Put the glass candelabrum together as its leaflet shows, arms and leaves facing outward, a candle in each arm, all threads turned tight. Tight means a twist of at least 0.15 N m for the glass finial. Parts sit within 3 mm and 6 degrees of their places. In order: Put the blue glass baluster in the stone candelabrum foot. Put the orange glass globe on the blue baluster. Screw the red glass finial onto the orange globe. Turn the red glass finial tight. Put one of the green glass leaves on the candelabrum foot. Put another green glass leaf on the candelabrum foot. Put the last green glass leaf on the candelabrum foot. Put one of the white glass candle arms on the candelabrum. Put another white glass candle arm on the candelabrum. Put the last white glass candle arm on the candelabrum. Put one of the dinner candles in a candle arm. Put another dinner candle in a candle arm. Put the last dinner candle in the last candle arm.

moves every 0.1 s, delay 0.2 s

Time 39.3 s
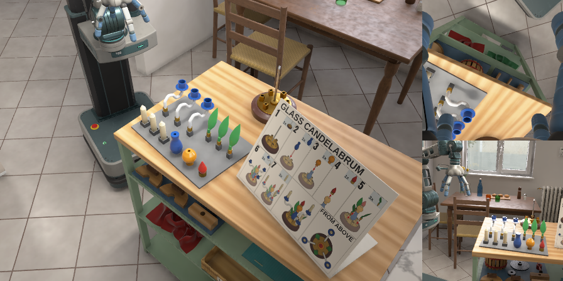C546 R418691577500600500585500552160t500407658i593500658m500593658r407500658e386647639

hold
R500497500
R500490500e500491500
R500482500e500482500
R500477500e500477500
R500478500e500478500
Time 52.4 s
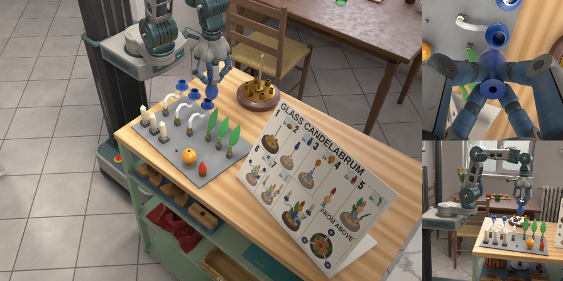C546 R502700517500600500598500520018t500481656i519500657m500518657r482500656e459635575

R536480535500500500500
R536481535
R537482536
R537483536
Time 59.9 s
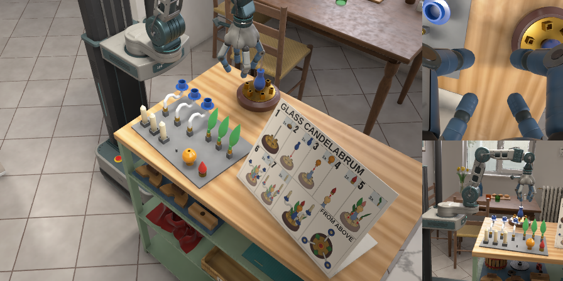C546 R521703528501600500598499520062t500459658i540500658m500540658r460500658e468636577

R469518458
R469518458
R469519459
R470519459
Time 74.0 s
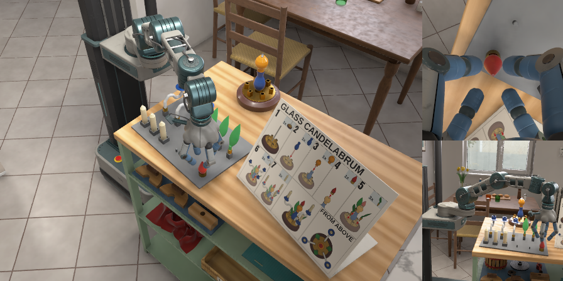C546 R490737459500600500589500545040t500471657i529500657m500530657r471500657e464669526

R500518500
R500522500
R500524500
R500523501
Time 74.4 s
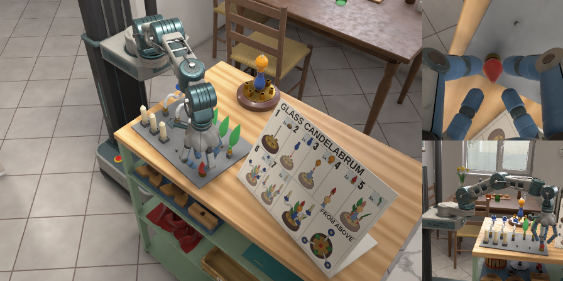C546 R490742459500600500589500545040t500471657i529500657m500530657r471500657e464670526

R500519501
R500514500
hold
R500502500
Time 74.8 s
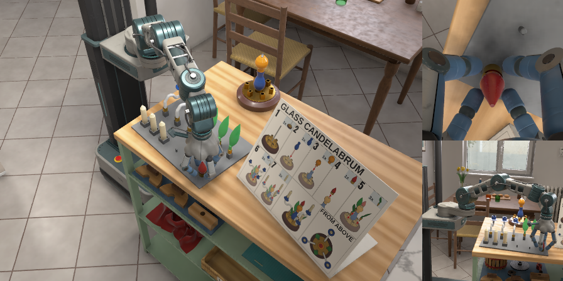C546 R490752459500600500589500545040t500471657i529500657m500530657r471500657e465672525

hold
Rt500505500i495500500m500495500r505500500
Rt500502499i496500499m500496499r504500499
Rt500512495i481500492m500481492r519500492
Rt500504500i496500500m500496500r504500500
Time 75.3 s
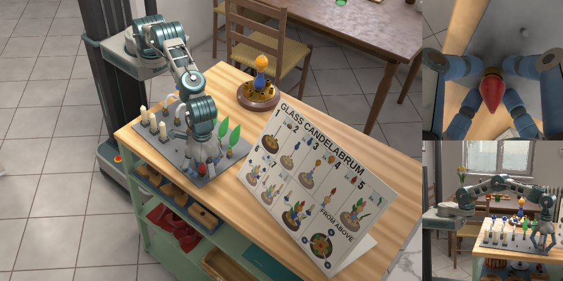C546 R490753459500600500589500545036t500473657i528500657m500528657r472500657e465672525

Rt500501502
Rt500499501i497500499m500498500r503500499
Rt500512493i478500488m500479488r522500488
Rt500527484i461500473m500461473r539500473
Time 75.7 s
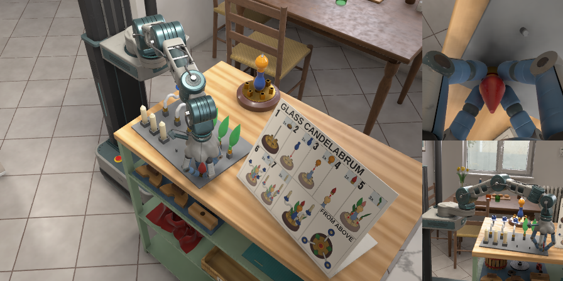C546 R490752459500600500589500545025t500477656i522500656m500521656r478500656e465672525

Rt500527483i459500470m500461471r541500470
hold
Rt500525485
hold
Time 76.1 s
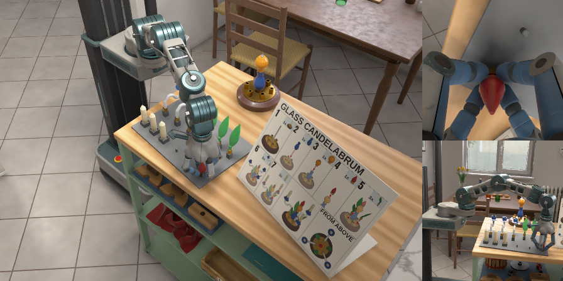C546 R490753459500600500589500545019t500480655i519500655m500518654r481500655e465672525

hold
R500491500
R500482501
R502475507500497500500
R505472515500493500500
R509467525500488500500
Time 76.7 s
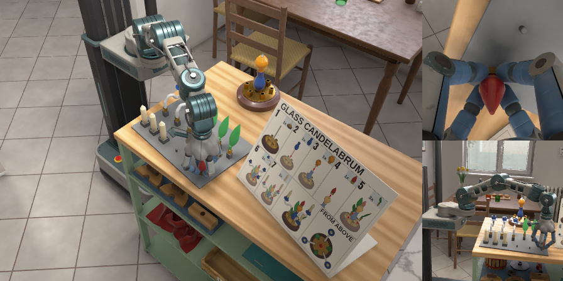C546 R490748460500600500589500546019t500480655i519500655m500518654r481500655e464669526

R511465534500484500500
R513465540501481500500
R515466543501481500500
R517467544501480500500
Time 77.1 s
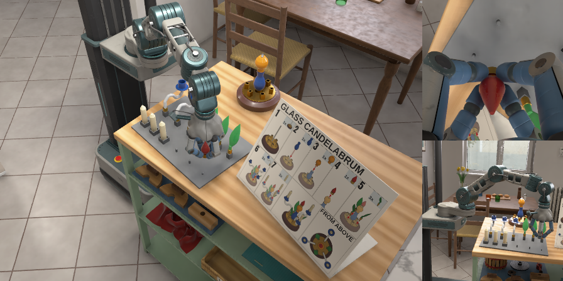C546 R494736469500600499581500559019t500480655i519500655m500518654r481500655e464658534

R518469545501480500500
R520471545501479501500
R521472545501479501500
R523474545501479500500
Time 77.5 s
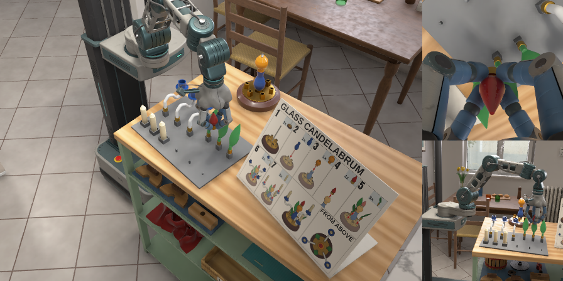C546 R500722487501600499561500579019t500480655i519500655m500518654r481500655e463646549

R524476546501478500500
R525478546500477500500e505491528
R527479546500476500500
R529481546501476501500
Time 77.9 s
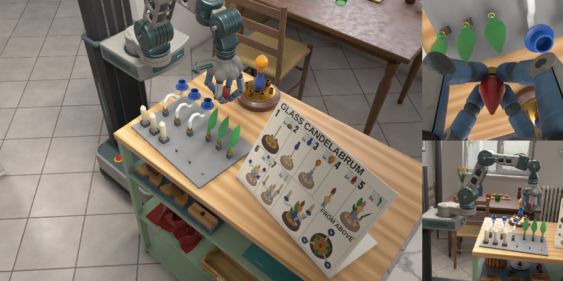C546 R511710509500600500529500596019t500480655i519500655m500518654r481500655e464639565

R530483545501475501500
R531486545501475500500
R531487545501474500500
R531488545500473500500
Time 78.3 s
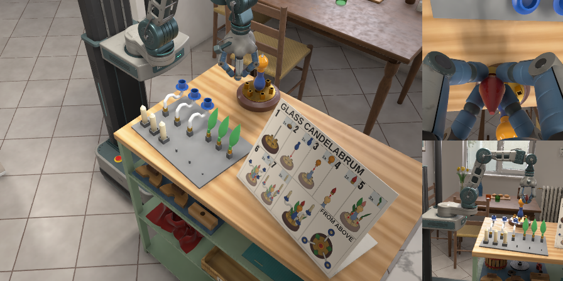C546 R523702528500600500493500600019t500480655i519500655m500518654r481500655e467637573

R532490544500472500500
R531493542500473500500
R528497537501476500500t500524486i460500469r540500469
R519503525500484500500
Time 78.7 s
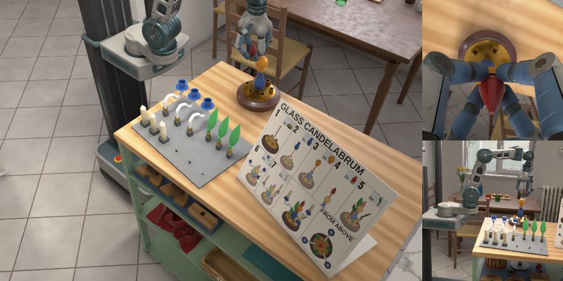C546 R535698545500600500459500591019t500480655i519500655m500518654r481500655e471637578

R509509512500491500500
R502507503
hold
hold
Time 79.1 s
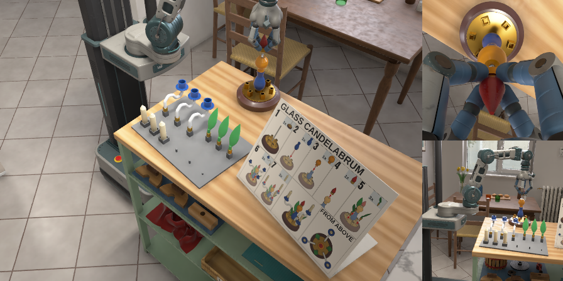C546 R543699556500600500438500578019t500480655i519500655m500518654r481500655e476638581

hold
hold
hold
hold
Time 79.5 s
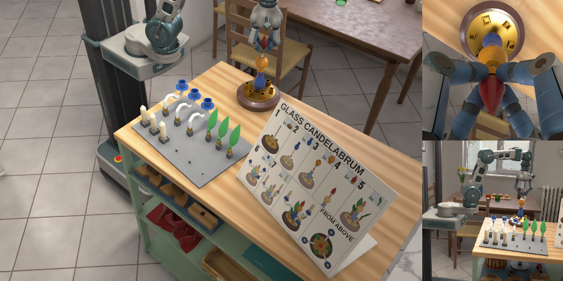C546 R543700556500600500437500578019t500480655i519500655m500518654r481500655e476638581

hold
R500503500
R500506501
R500507501
R500506501
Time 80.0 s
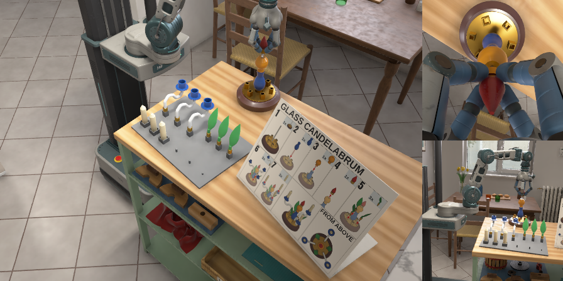C546 R543701556500600500437500578019t500480655i519500655m500518654r481500655e476638581

R500505500
R500505500
R500505500
R500505500
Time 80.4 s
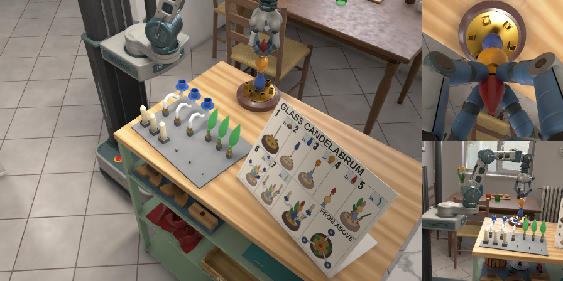C546 R544703556500600500437500578019t500480655i519500655m500518654r481500655e476638581

R500503500
hold
hold
R500502500500514500500t500519490i465500475m500468478r535500475
R500502500500529500500t500516492i469500479m500472482r531500479
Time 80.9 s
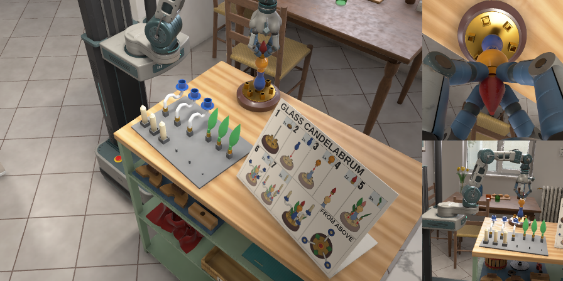C546 R543705556500600500437500578019t500480655i519500655m500518654r481500655e476638581

R500502500500542500500t500514494i472501482m500475485r528501482
R500502500500551500500t500512495i474501484m500477487r526501484
R500502500500555500500t500511496i476501486m500479489r525501486
R500502500500556500500t500510496i477501487m500480490r523501487
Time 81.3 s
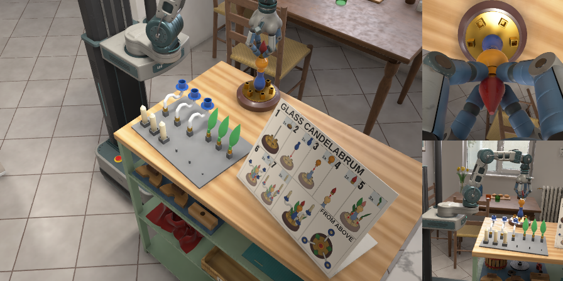C546 R543705556500600500469500595019t500480655i519500655m500518655r481500655e476638582

R500502500501557500500m500481490
R500502500501557501500t500509496i478501488r522501487
R500502500501556501500i479501488m500482490r522501488
R499502500500556501500
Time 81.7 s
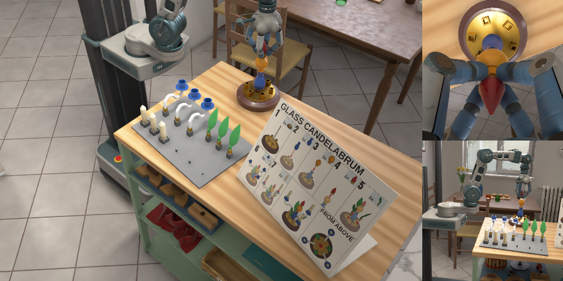C546 R544705556501600500547500588020t500480656i519500655m500518655r481500655e477637584

R499502500500557500500
R499502500500557500500i479501489m500483491r521501488
R499502500501556500500t500508496
R499502501501556501500
